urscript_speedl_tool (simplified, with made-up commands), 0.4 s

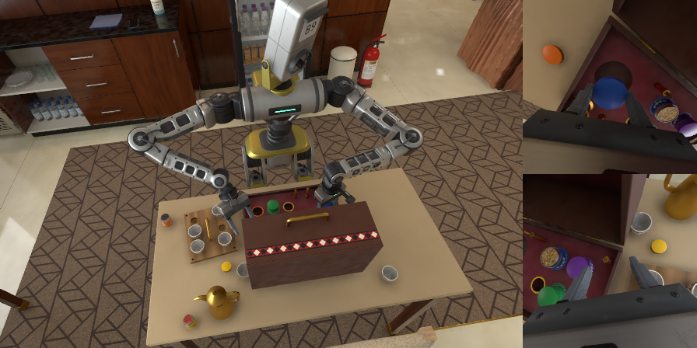R -109 991 572, 36 82 -45, -78 1 -62, 69. L 211 1003 655, 0 100 0, -86 0 -50, 57. Base. Camera 1105, -4 77 64, 100 5 0

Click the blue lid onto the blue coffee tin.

right: speedl(in_tool([-0.042, 0.105, -0.013, 0.34, 0.20, -0.43]), a=5)
right: rq_move(96)
left: speedl(in_tool([-0.063, 0.176, -0.016, 0.01, 0.00, 0.02]), a=5)
left: rq_move(146)
set_base([0.000, 0.000, 0.000])
